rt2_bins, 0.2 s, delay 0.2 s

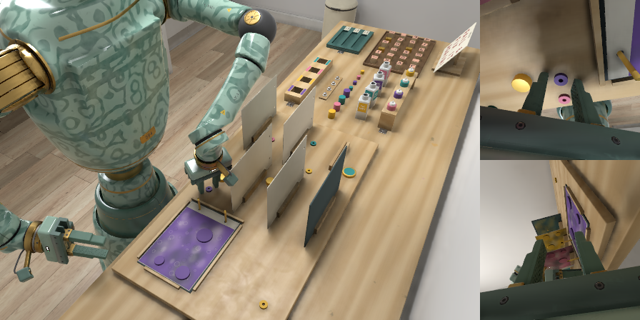R 278 -317 83, 89 42 -17, -15 -9 -98, 40. L 350 -10 31, -18 11 -98, -50 -86 0, 33. Base. Camera 820 -576 813, -39 61 -69, 86 52 -3

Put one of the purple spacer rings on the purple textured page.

0 128 128 128 128 128 128 161 128 128 128 128 128 128 224 128 128 128
